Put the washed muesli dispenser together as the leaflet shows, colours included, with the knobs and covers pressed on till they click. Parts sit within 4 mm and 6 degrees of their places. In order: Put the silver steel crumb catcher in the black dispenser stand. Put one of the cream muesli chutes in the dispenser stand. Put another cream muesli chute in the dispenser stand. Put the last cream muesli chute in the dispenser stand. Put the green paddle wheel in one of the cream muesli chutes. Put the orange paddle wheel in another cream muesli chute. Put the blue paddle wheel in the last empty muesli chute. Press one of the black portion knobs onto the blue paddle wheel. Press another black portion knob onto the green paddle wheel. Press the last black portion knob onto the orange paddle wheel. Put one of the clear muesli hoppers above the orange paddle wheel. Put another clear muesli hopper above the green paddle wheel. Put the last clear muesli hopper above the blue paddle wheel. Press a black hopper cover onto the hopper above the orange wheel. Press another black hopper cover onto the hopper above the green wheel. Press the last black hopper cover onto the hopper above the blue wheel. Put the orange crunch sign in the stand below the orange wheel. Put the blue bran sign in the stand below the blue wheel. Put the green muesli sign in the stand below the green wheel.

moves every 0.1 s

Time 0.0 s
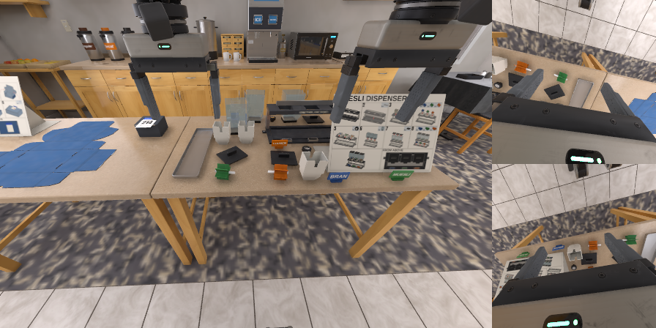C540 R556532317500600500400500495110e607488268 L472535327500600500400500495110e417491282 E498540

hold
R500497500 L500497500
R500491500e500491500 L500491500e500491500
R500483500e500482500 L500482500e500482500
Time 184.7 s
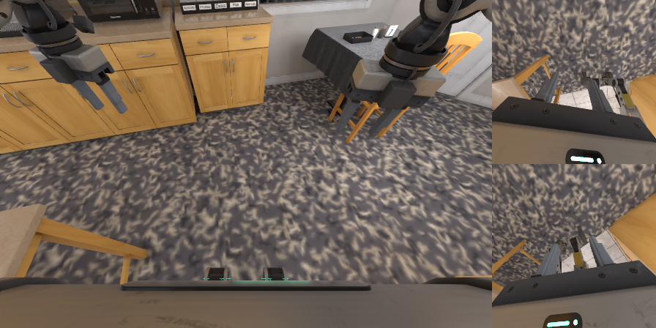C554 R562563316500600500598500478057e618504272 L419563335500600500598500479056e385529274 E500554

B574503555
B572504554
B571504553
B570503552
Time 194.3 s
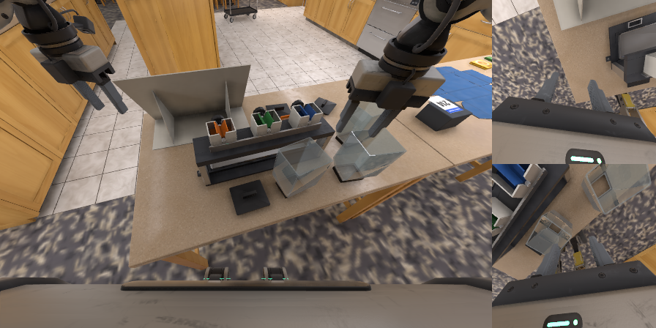C554 R562563316500600500598500478057e619504269 L419563335500600500598500478056e386529277 E500554

R501500500 B500500544
B499500532
B499500520
R501500499 L501499500
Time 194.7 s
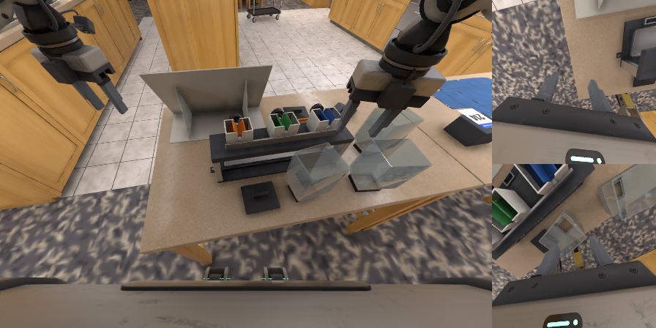C554 R562563316500600500598500478057e619504271 L419563335500600500598500478056e385529275 E500554

L501500501
R501500500
hold
L500500500
hold
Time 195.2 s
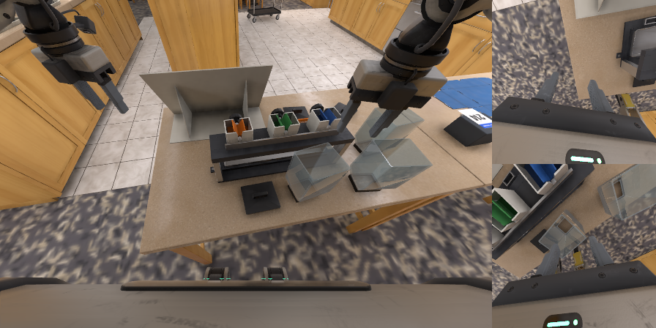C554 R562563316500600500598500478057e619504271 L420563335500600500598500478056e385529275 E500554

hold
hold
R499501500500503500500
R498503499500506500509
R496505498500511500500
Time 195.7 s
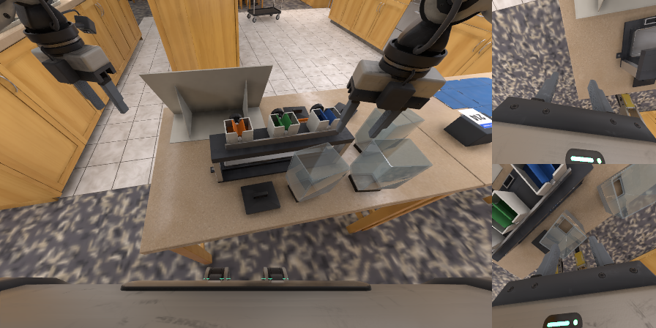C554 R562563316500600500596500474059e618504272 L420563335500600500598500478056e385529275 E500554

R494507498500515500515
R493508499500517500500
R493508499500518500507
R493508498500519500500
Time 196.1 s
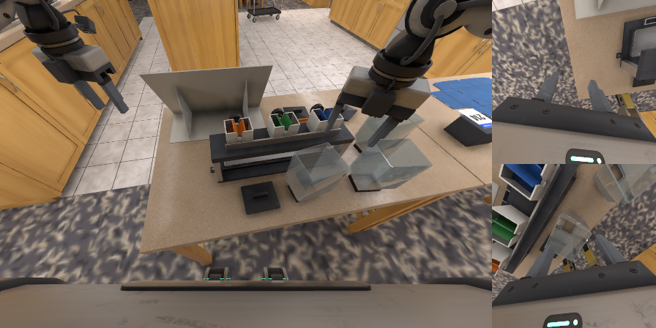C554 R559566315500600500587500451081e617504273 L420563335500600500598500478056e385529275 E500554

R492508498500519500508
R492508498500519500500
R493508498500519500507e496497504
R493508498500518501500e495496504
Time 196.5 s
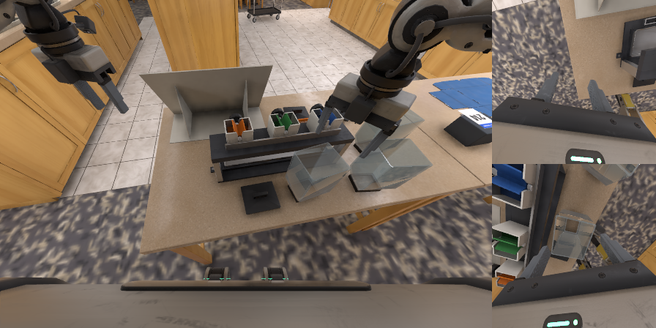C554 R556570314500600500570500428096e615504276 L420563335500600500598500478056e385529275 E500554

R493508498500518500508
R493508498500519500500
R493509498500518500507
R493510498500516500500
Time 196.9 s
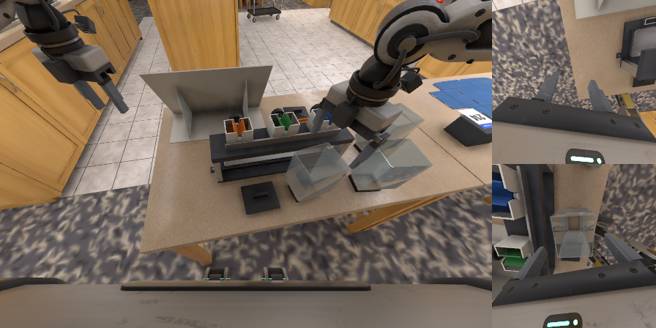C554 R553574314500600500548500412110e613503278 L420563335500600500598500478056e385529275 E500554

R494510498500514500500
R497509499500510500500
R499508499500505500500
R499505500
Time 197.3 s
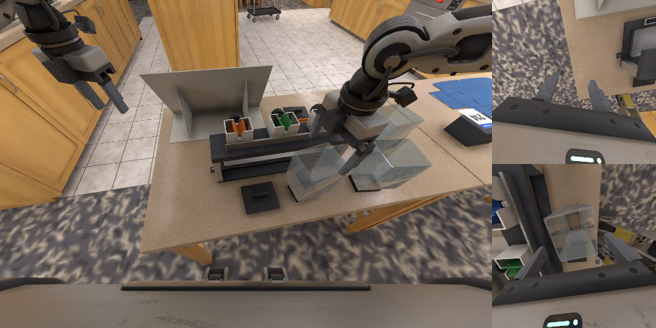C554 R551578313500600500534500406110e612504280 L420563335500600500598500478056e385529275 E500554

hold
hold
hold
R500506500
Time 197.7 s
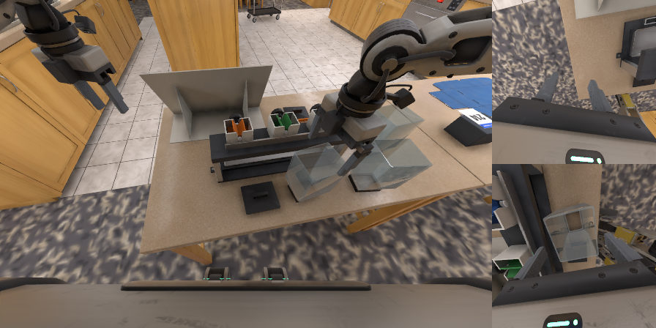C554 R551578313500600500534500406110e612504280 L420563335500600500598500478056e385529275 E500554

R500514500
R500522500
R499526500
R500525500
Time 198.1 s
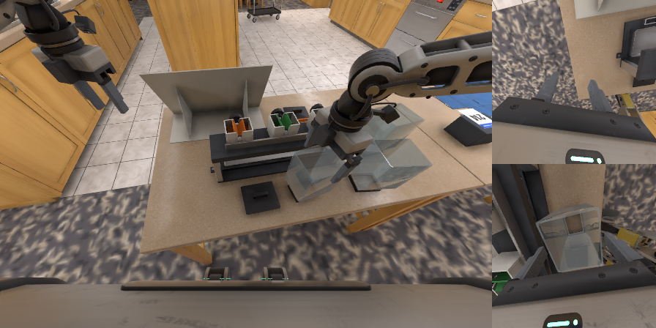C554 R551588313500600500534500406110e611507283 L420563335500600500598500478056e385529275 E500554

R500520500e498505505
R500512500
R500506500
hold
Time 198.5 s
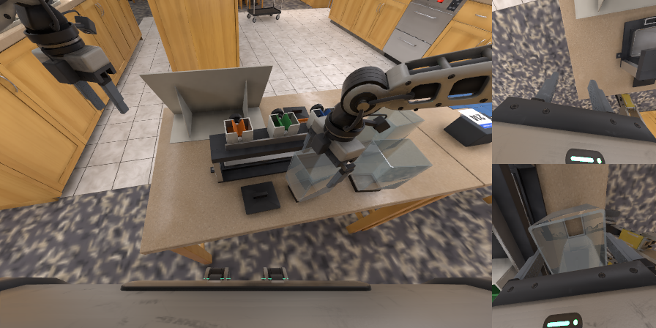C554 R551593313500600500534500406110e610509284 L420563335500600500598500478056e385529275 E500554

hold
R500500500500500500474
hold
hold
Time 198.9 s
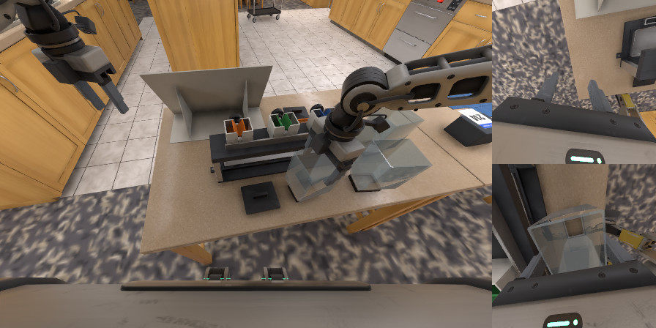C554 R551593313500600500534500406096e610510284 L420563335500600500598500478056e385529275 E500554

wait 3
R500494500
R500486500
R498473501500501501500
R497461501
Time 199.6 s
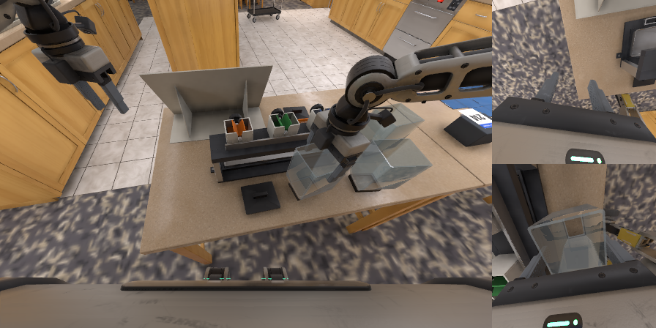C554 R550587313500600500533500406096e611507283 L419563335500600500598500478056e385529275 E500554

R496451502501502500500
R495447502e497477491
R494446503500502500500e495476492
R494445503500502500500
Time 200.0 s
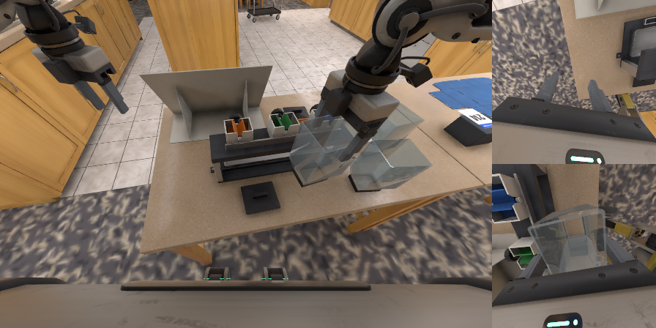C554 R548565314500600500531500405096e611498279 L420563335500600500598500478056e385529275 E500554

R495445503500502500500
R494446503500502500500
R490451505500502500500
R484458508500503500500
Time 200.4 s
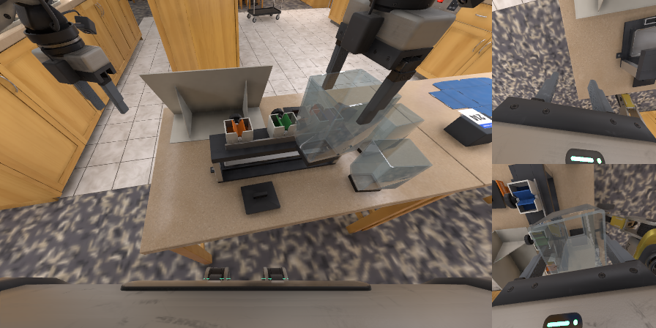C554 R545542316500600500528500404096e606490277 L420563335500600500598500478056e385529275 E500554

R473472513
R462485519501502500500e462483519
R454495522500502499500
R451499524501503500500
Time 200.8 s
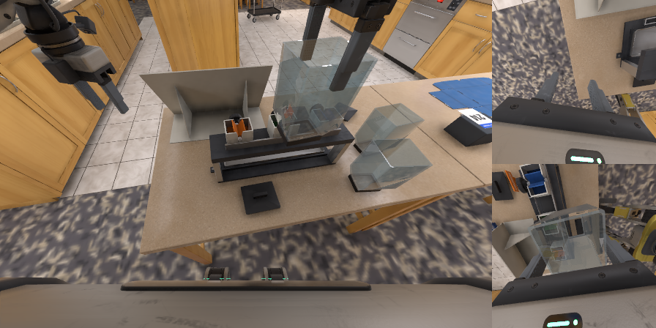C554 R530534323501600500524500403096e591483285 L420563335500600500598500478056e385529275 E500554

R450500524
R451500524500502500500
R451501524500502500500
R453502523501502500500
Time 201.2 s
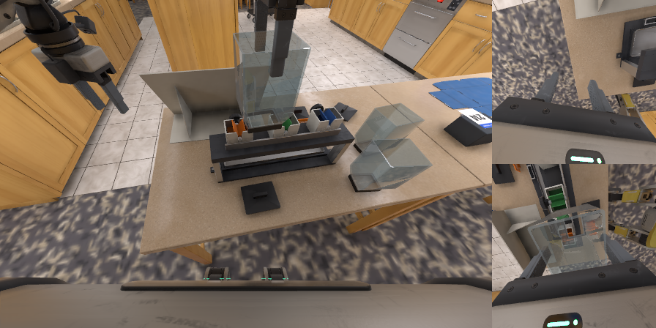C554 R509534333501600499521499402096e569484294 L420563335500600500598500478056e385529275 E500554

R463507518501502501500
R474512513
R487512508501501500500
R495510503
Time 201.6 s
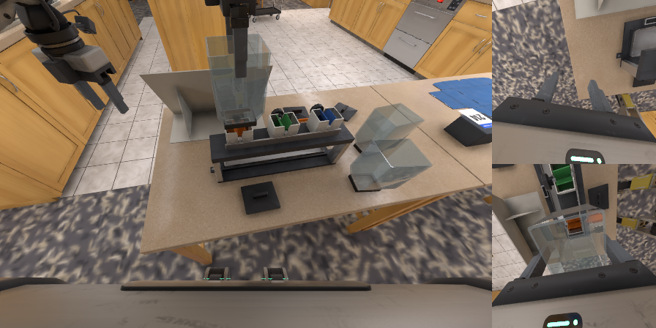C554 R497538338500600500519500402096e556488297 L420563335500600500598500478056e385529275 E500554

hold
hold
R501500500
hold
hold
